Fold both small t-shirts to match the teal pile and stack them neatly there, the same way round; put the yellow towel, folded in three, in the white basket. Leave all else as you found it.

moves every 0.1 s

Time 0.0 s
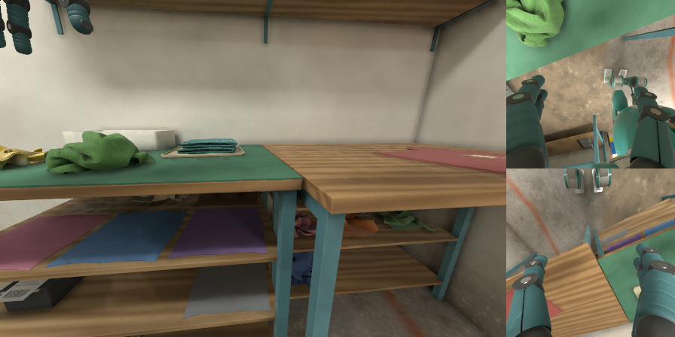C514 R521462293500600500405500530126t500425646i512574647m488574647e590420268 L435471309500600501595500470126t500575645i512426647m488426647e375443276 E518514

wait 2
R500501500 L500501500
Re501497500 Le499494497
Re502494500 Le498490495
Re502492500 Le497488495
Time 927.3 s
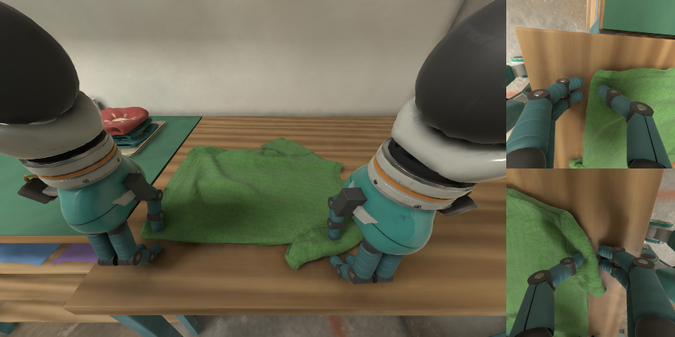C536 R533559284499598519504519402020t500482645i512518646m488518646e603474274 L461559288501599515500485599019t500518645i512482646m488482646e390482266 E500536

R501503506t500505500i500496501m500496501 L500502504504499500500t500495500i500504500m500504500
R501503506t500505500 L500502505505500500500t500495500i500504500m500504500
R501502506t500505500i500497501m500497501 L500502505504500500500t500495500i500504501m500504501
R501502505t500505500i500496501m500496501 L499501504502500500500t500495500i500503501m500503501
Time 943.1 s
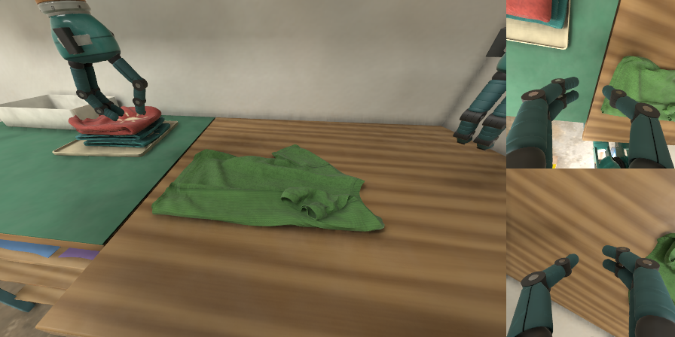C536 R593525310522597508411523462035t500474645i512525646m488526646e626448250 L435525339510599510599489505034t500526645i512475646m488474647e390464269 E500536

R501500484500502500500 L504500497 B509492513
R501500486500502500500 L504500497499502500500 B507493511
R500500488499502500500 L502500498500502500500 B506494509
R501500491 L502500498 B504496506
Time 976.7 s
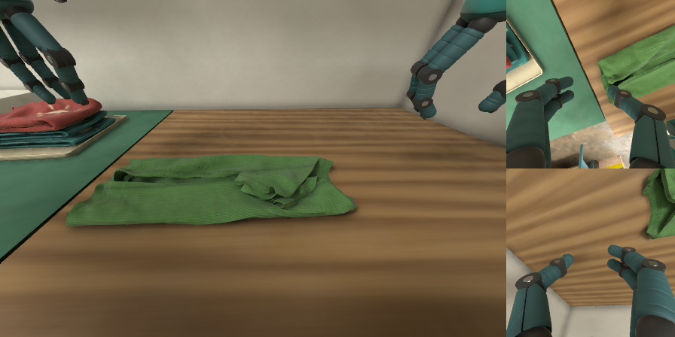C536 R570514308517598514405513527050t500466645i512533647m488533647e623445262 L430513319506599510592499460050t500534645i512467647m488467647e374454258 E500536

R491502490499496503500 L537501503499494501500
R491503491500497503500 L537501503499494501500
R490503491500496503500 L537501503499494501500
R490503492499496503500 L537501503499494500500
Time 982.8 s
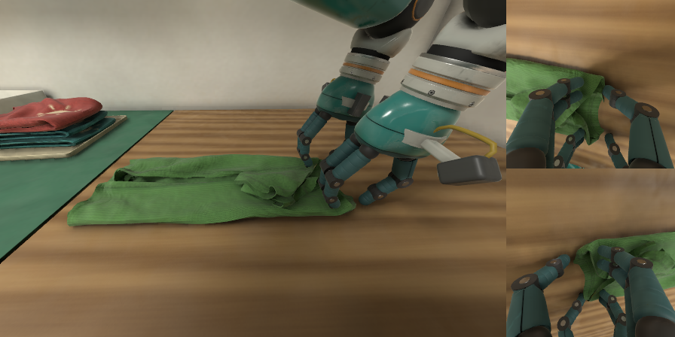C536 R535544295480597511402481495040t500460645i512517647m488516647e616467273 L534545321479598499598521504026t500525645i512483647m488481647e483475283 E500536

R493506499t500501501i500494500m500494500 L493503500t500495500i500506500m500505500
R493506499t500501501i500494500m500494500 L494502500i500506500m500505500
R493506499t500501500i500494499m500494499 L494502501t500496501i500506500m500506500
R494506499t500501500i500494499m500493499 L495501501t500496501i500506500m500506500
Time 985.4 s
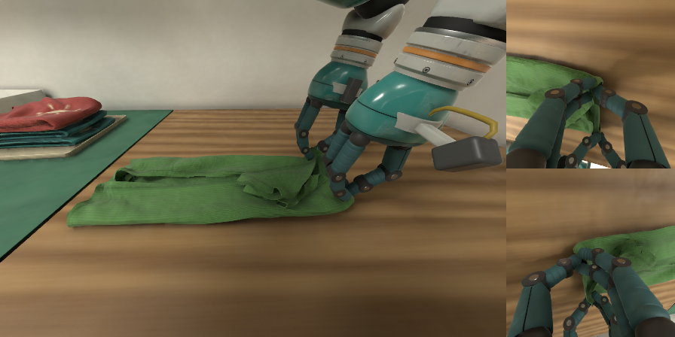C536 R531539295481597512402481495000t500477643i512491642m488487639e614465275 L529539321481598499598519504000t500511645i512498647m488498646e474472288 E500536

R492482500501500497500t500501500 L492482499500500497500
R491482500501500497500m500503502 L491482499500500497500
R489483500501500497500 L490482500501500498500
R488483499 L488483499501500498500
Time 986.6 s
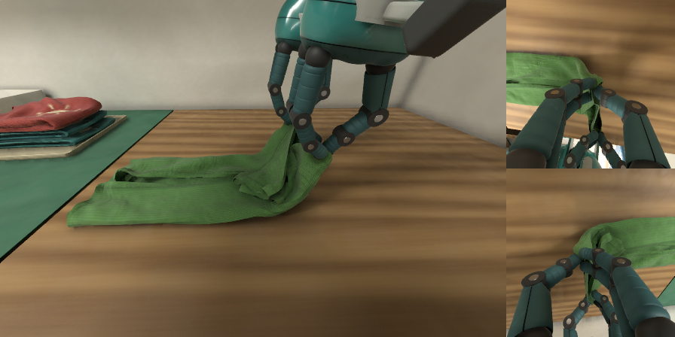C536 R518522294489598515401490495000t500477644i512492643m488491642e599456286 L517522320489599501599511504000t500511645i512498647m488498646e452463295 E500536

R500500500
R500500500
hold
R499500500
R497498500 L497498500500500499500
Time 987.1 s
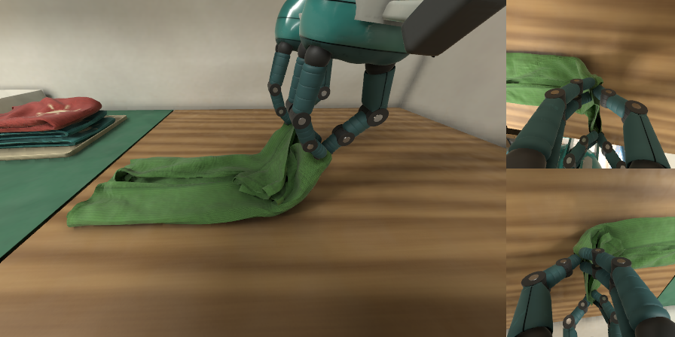C536 R518522294489598515401490495000t500477644i512492643m488491642e598456286 L517522320489599501599511504000t500511645i512498647m488498646e452463295 E500536

R494494500 L494494499
R490490500 L490491499500500499500
R487488499501500499500 L487488500501500499500
R483485499e481488507 L484485500501500498500
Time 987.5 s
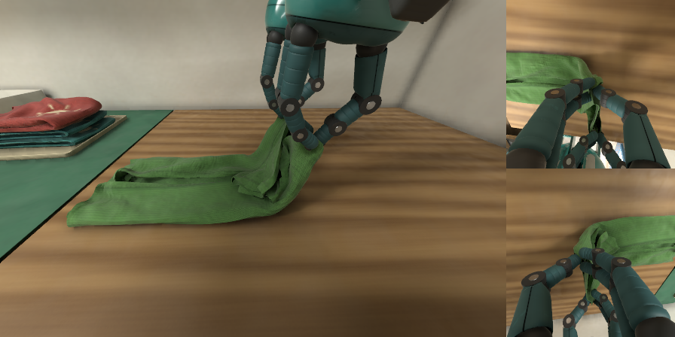C536 R514518294489598515401490495000t500477644i512492643m488491642e594454288 L513518320490600502599510504000t500511645i512498647m488498646e447461296 E500536

R479483499 L481483499
R477483499 L479484499500500498500
R477484499500500499500 L479487499500500498500
R476484500501500499500 L479486499
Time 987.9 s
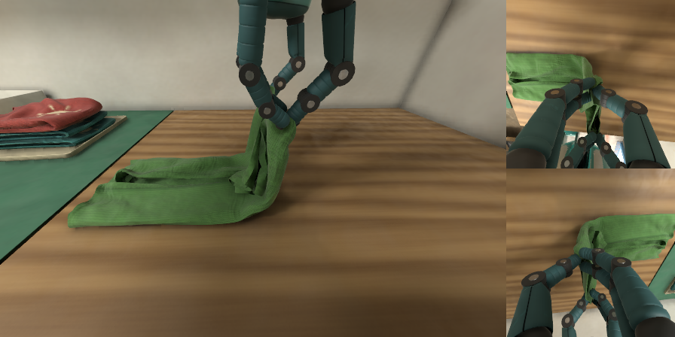C536 R505511294490598516401491495000t500477644i512492643m488491642e585449291 L504512320493600503600506504000t500511645i512498647m488498646e437458296 E500536

R476485499 L478487499500499499500
R475485499 L477488499
R475485499 L476488499
R474487499 L476489499
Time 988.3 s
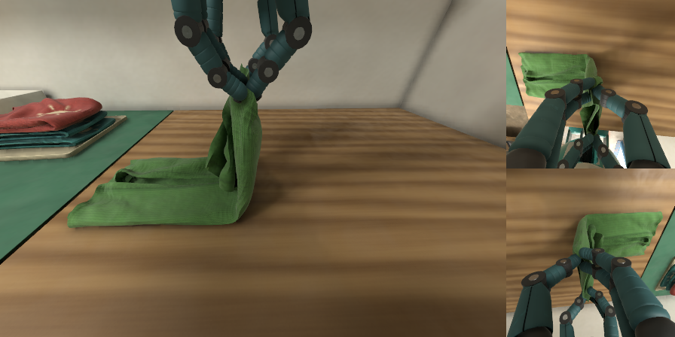C536 R494505293491598516400492495000t500477644i512492643m488491642e573446293 L495506320494600503600505505000t500511645i512498647m488498646e427455294 E500536

R474488499 L476491499
R473491499 L476494499
R473495499 L476497499
R472500499e472496500 L475500499
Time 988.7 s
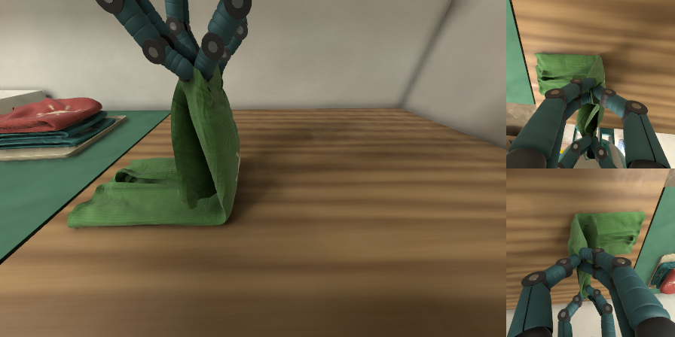C536 R482501293491598516401492495000t500477643i512492643m488491642e562444294 L484504319494600503600505505000t500511645i512498647m488498646e417454292 E500536

R472503499501500500500 L474502499
R471505499 L473504499
R471506499 L473505499
R472507500 L474506499
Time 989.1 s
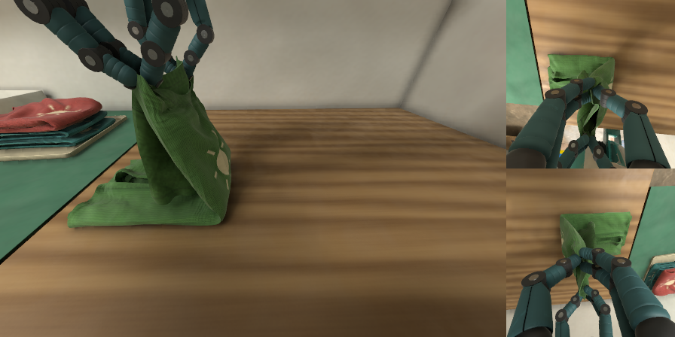C536 R470503292491598517400492495000t500477643i512492643m488491642e549444293 L473505319494600503600505505000t500511645i512498647m488498646e407455288 E500536

R474509500 L475507499
R475511499 L477509500
R476514499 L478512500
R478517499 L479516499
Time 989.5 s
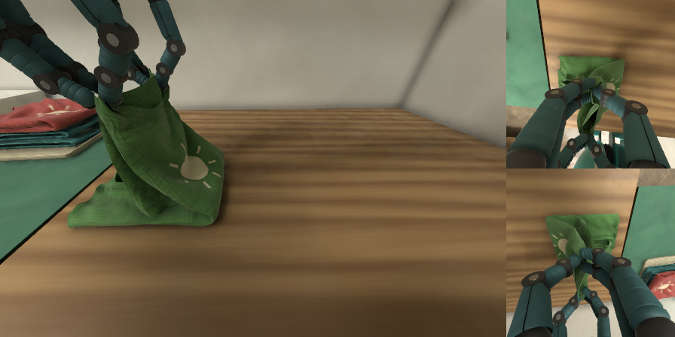C536 R459507292491598517400492495000t500477643i512492643m488491642e538447292 L463509319494600503600506505000t500511645i512498647m488498646e399456283 E500536

R479520499 L480519499
R481522500 L482520500
R482523500 L483521500
R484523500e483511495 L484522500
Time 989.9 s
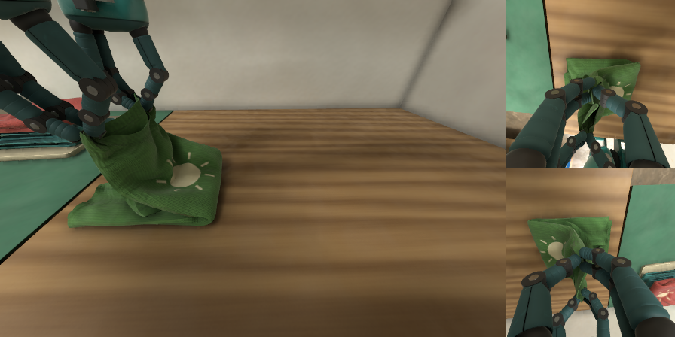C536 R451517292491598517400492495000t500477643i512492643m488491642e530453290 L455517318494600503600505505000t500511645i512498647m488498646e393460279 E500536

R484524499 L485523500
R485525499 L486523499
R486524500 L486523499
R488522500 L487521500
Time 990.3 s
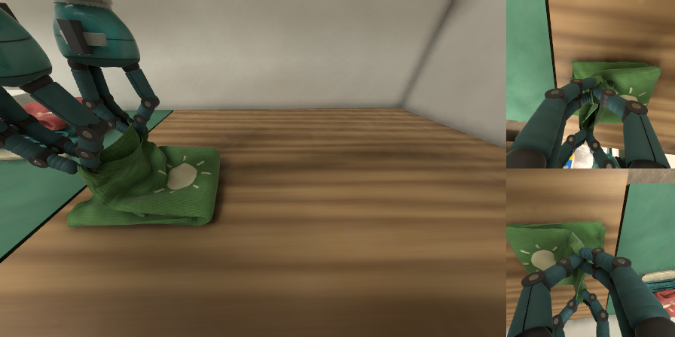C536 R444527292491598517400492495000t500477643i512492643m488491642e523459287 L448527318494600503600506505000t500511645i512498647m488498646e389464276 E500536

R490519499 L490517500
R492514499 L492513500
R495510500 L495510500
R497506500 L497506499
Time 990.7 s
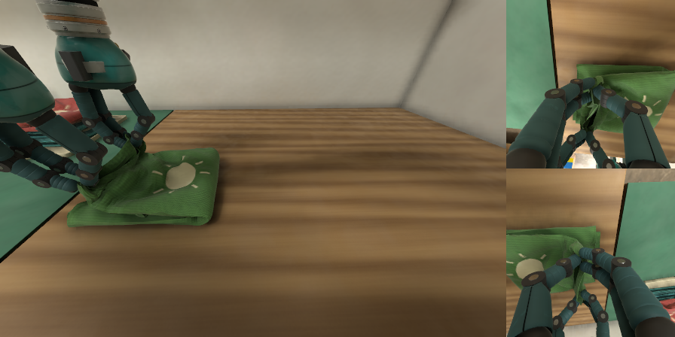C536 R441533292491598517400492495000t500477643i512492643m488491642e519463285 L445533318494600503600506505000t500511645i512498647m488498646e387466274 E500536

R499502500
L500499500
hold
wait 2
R499501500 L499501500
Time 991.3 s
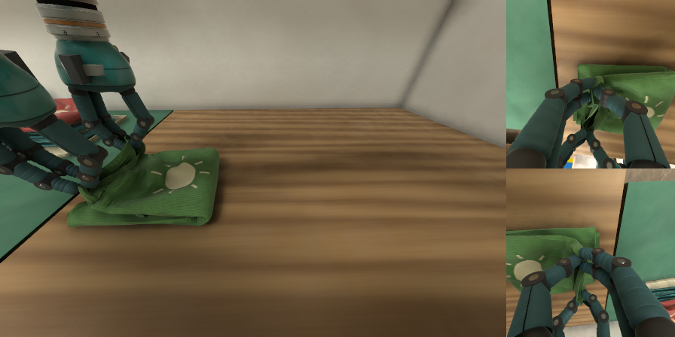C536 R440534292491598517400492495000t500477643i512492643m488491642e519463285 L445534318494600503600506505000t500511645i512498647m488498646e386467274 E500536

R498502500500500499500 L498503500500501499500
R497504499500500498500 L496504500
R496505499500500498500 L495505500500500499500
R496507499500501498500 L495507500500500498500
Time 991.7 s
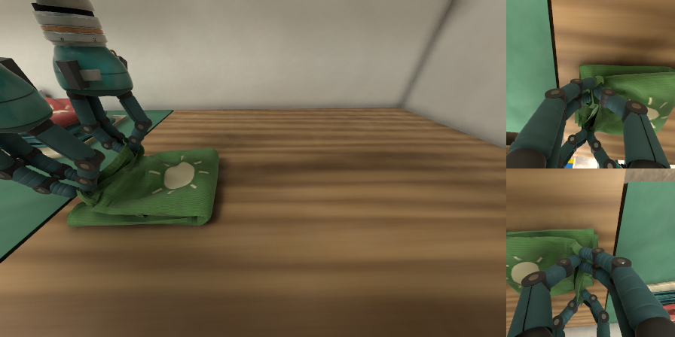C536 R439536291493598517400494495000t500477643i512492643m488491642e517464284 L443535318496600503600504504000t500511645i512498647m488498646e385467273 E500536

R496508499500501497500 L495508500500500498500
R496508500 L496508500501500498500
R497507500501500498500 L496507500501500498500
R498505501 L497506500500500498500
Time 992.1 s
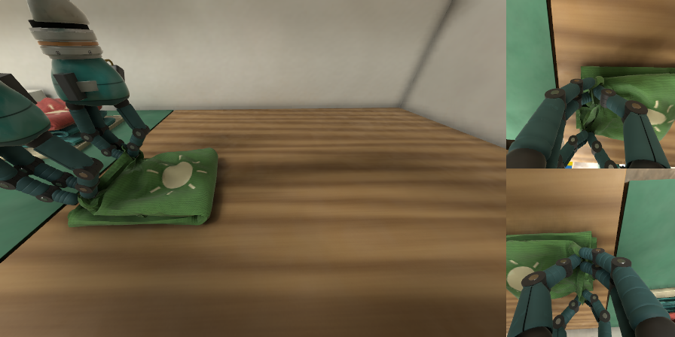C536 R438539291497598517400498496000t500477643i512492643m488491642e513466281 L441539318499600504600501504000t500511645i512498647m488498646e383468271 E500536

R498504500500500499500 L499504501
hold
L500501500
hold
hold
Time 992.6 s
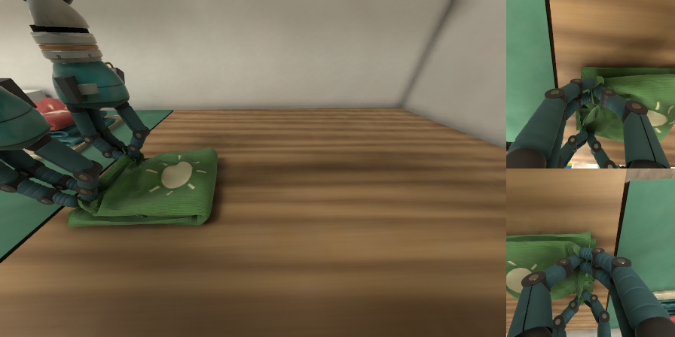C536 R437540291497599517400498496000t500477643i512492643m488491642e512467280 L441539318500600504600500504000t500511645i512498647m488498646e383469270 E500536

R499500500500500499500 L498501500500500499500
R499501500500500498500 L497502500500500498500
R498502499500500497500 L497502500500500498500
L497501501500500498500
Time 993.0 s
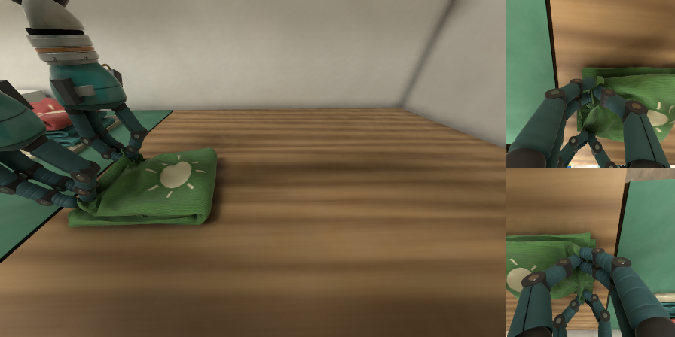C536 R437540291500599517400501496000t500477643i512492643m488491642e510467279 L440540318502600503600498504000t500511645i512498647m488498646e382469269 E500536

R500501500
R500501500 L499500500
hold
hold
R499500500 L499501500
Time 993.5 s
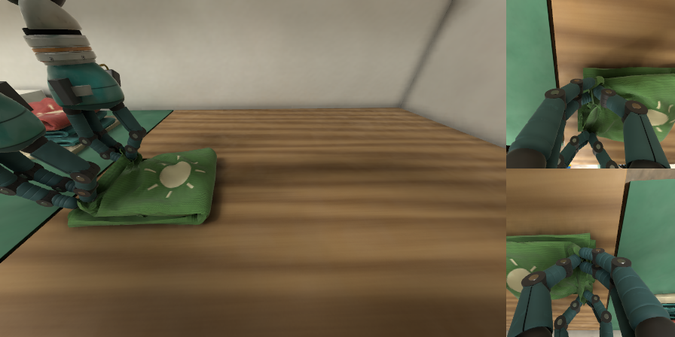C536 R437540291501599517400501496000t500477643i512492643m488491642e510468278 L440540318503600503600497504000t500511645i512498647m488498646e381469269 E500536

R497500500t500501500i500505501m500506502 L497501500t500481490i500515491m500512493
R496500500t500499501i500519503m500520504 L496500500t500497497i500496497m500495499
R497500499t500497502i500525503m500526504 L497500500t500512500i500482499m500480501
R497500500i500527503m500528503 L497500500t500516501i500480500m500478501
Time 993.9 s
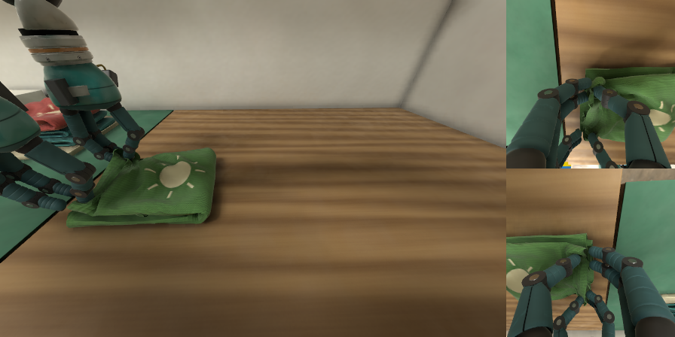C536 R436540291501599517400501496017t500476645i512510646m488509646e508468277 L438540318503600503600497504009t500515644i512490646m488488646e381469268 E500536

R497500500i500519501m500520501 L497500500t500518502i500477500m500479501
R497500500 L497500500t500509501i500488500m500490500
R497500500i500505500 L497501500t500502500i500495500m500497500
R497500500 L497500500t500499500
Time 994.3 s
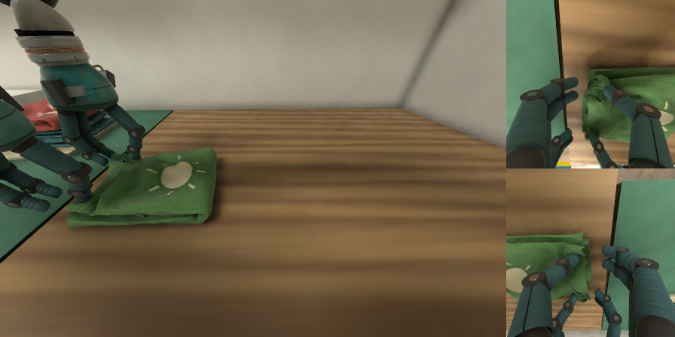C536 R434540291501599517400501496033t500474645i512524646m488525646e507468276 L437540318503600503600497504036t500527645i512474646m488474646e380468267 E500536

R497500500 L497500500
R497500500 L497500500
R497500500 L497500500
R498500500 L498500500
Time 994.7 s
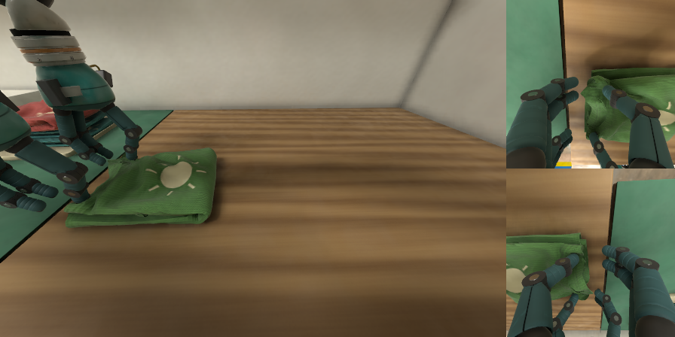C536 R433540291501599517400501496034t500474646i512525646m488525646e506468275 L436540318503600504600497504035t500526645i512475646m488475646e380468267 E500536

hold
hold
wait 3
R500498500 L500498500
R499495500 L500495500
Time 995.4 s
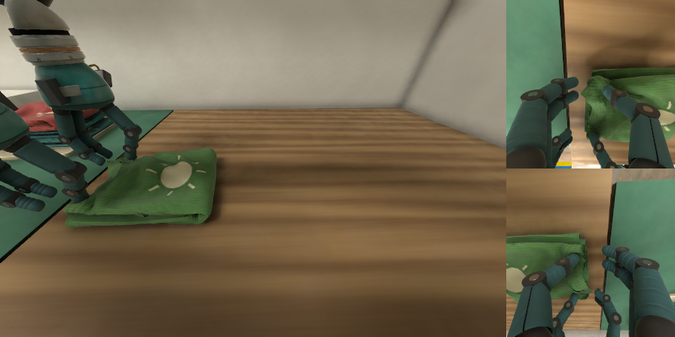C536 R433540291501599517400501496034t500474646i512525646m488525646e506468275 L436540318503600503600497504035t500526645i512475646m488475646e379468267 E500536

R499491500 L499491500
R499488500 L499489500
R499486500e497488500 L499486500
R499484500500500499500 L499484500
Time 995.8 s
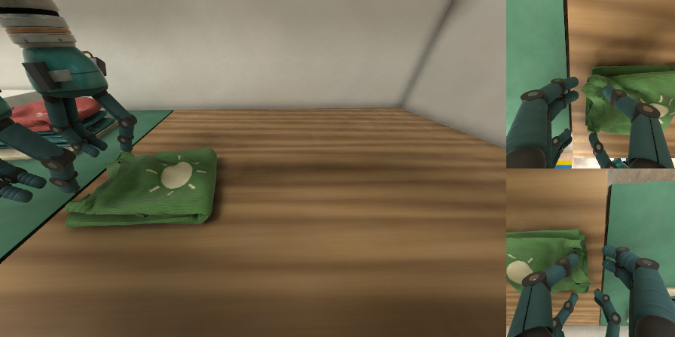C536 R432535291501599517400501496034t500474646i512525646m488525646e505465275 L435535318503600504600497504035t500526645i512475646m488475646e379466266 E500536

R499483500 L498482500
R499484499 L499483501
R499485499 L500485501
R499487499 L500488502
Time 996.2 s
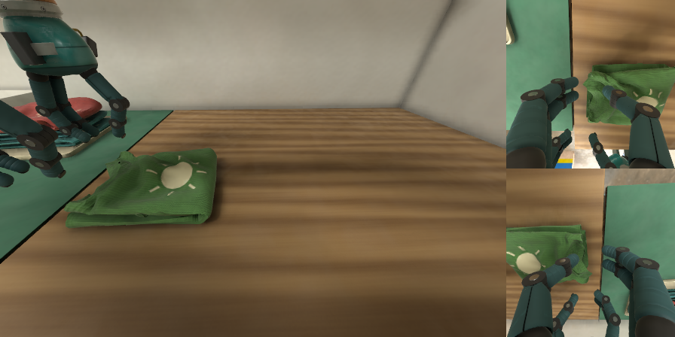C536 R432528290501599517400502496034t500474646i512525646m488525646e505461275 L435528319503600504600497504035t500526645i512475646m488475646e378463266 E500536

R500491499 L499491501
R500494499 L499494501
R500496499 L499496501
hold
